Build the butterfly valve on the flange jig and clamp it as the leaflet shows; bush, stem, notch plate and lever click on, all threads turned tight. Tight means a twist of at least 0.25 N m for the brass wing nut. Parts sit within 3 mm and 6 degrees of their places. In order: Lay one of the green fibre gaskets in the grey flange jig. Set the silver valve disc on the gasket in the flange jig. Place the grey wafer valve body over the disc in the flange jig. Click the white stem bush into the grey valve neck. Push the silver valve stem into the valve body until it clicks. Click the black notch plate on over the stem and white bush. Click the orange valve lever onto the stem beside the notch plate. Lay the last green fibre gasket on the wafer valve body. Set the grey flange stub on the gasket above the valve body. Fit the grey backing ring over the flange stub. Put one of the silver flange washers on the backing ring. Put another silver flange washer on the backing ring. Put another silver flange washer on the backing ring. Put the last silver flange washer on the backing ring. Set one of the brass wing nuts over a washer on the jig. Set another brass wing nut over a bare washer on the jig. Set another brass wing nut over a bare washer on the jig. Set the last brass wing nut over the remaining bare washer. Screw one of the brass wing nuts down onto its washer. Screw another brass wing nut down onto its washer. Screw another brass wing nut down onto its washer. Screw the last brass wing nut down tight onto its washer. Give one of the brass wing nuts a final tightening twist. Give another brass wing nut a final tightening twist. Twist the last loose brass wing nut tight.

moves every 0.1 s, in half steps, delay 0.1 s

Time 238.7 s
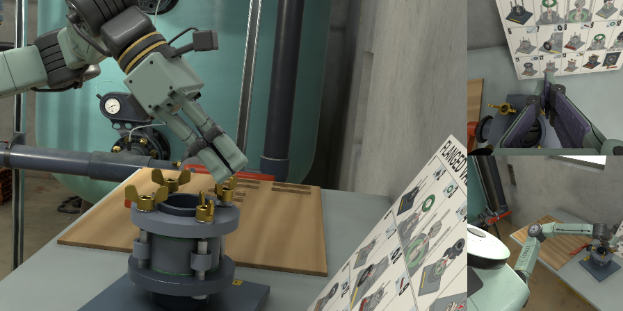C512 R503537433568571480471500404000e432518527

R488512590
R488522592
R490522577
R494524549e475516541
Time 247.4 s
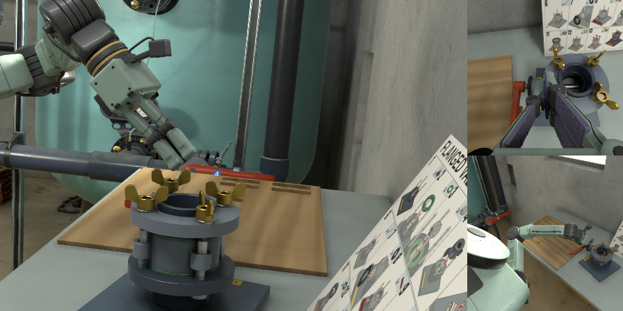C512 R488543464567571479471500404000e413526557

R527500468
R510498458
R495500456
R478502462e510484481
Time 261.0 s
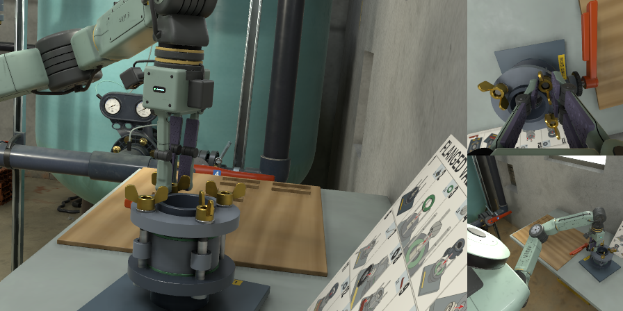C512 R485550457500600499545501589020e433520525

R500500500500500500500
hold
hold
hold
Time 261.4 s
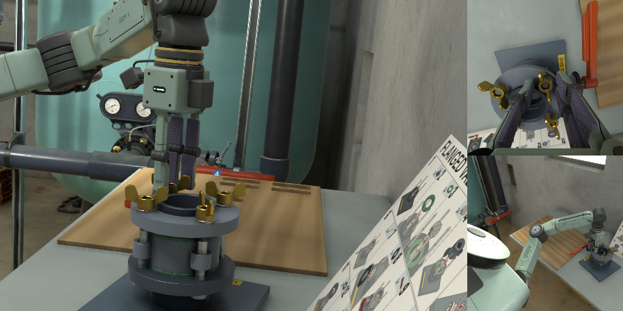C512 R485550457500600499545501589036e433520525

hold
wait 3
R501480498500492500500
R504460493500482500500
R508446482500458500500
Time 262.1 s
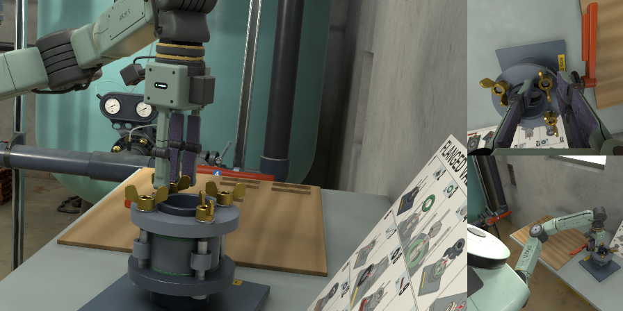C512 R485548457500600499541501591036e433519524

R514444474500432500500
R518440466500414500500e497452441
R521438462502402500500
R521450460502396500500
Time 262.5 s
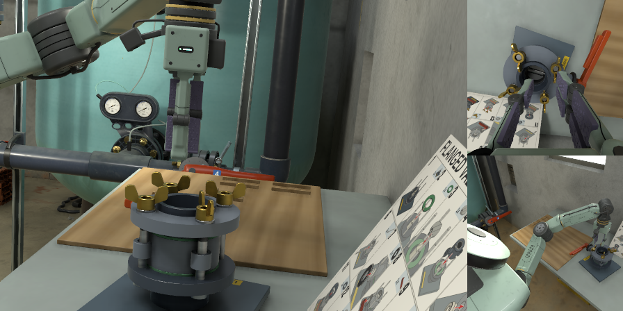C512 R489535451500600499490501600036e433511515

R522476457500394500500
R523506459500396500500e502492450
R523528459500396500500e504500460
R521550462501396498500e508514473
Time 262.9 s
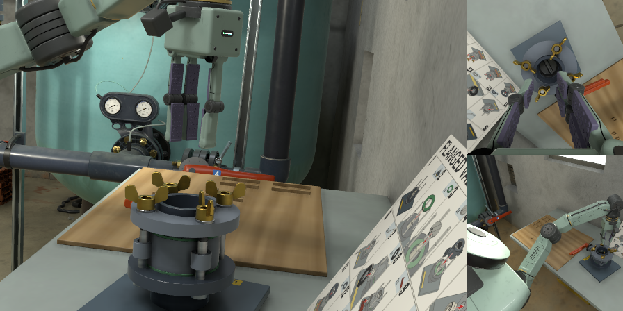C512 R493532442499600500424499565036e433506500

R521566462500398498500e512522481
R518564466500414500500
R514554474500432500500
R508544483500460498500
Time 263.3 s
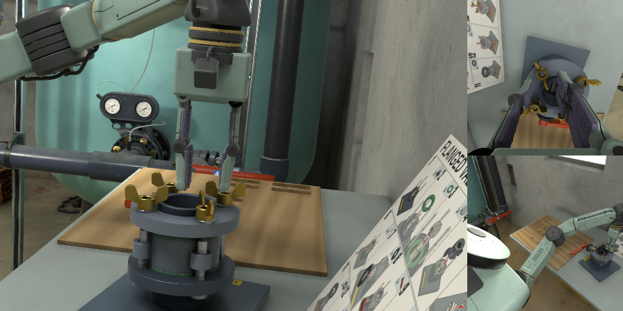C512 R497544435499600500400499502036e435510494

R504534493500482498500
R502518500
R500506500500498500477
hold
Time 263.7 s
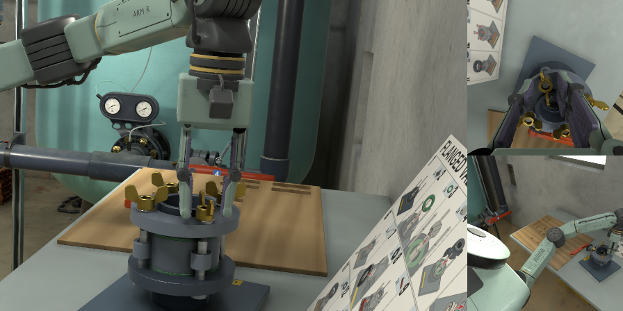C512 R498550433500600500401500489036e436513494

hold
hold
hold
hold
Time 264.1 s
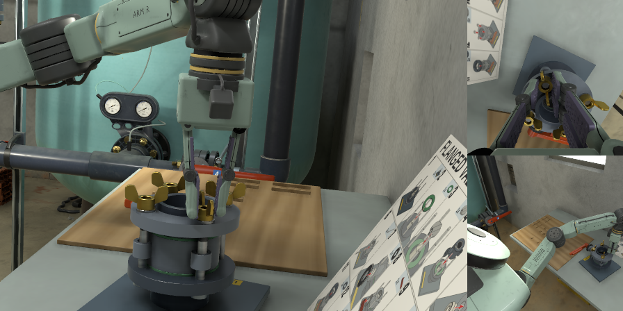C512 R498550433500600500401500488020e436513494

hold
hold
R500500500500500500490
hold
hold
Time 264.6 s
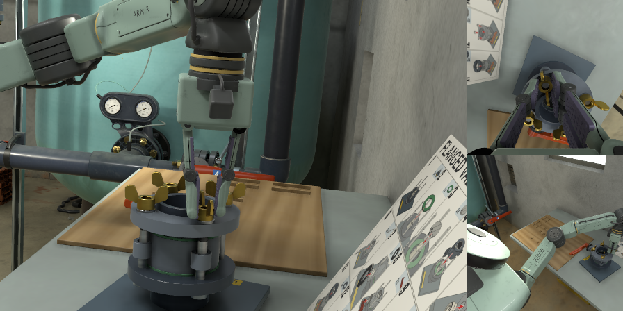C512 R498550433500600500401500488020e436513494

hold
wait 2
R500500500500532500500
R500500500500564500500e500502502
R500500500500586500500
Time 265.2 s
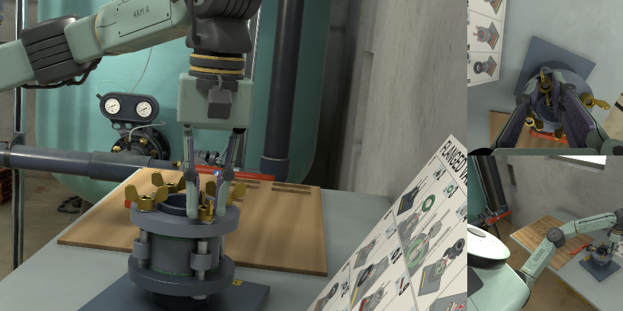C512 R498550433500600500400500497020e437514494

R500500500500598500500
R500500500498604500500e502506501
R500500500498602500500
R500500500500592500500
